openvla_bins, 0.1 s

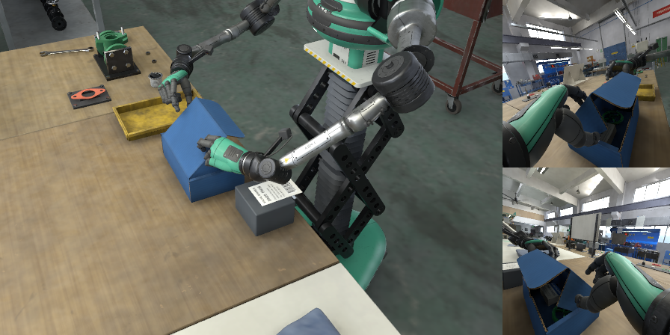R -193 -169 1412, 28 95 -17, -47 -2 -88, 30, tips 15 16 124, 14 79 125, 6 44 71, -10 41 63, -22 40 56. L -85 -32 1270, -32 15 93, 81 56 18, 67, tips 16 -7 124, 24 -90 125, 7 -87 125, -10 -40 66, -22 -39 59. Base. Camera 893, 0 -78 -63

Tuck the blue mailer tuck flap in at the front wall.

128 117 121 133 134 140 112 128 123 128 128 132 128 128 128 130 128 128 129 128 128 128 129 128 126 123 133 128 184 127 127 128 128 128 128 128 128 128 128 128 128 128 128 128 128 128 128
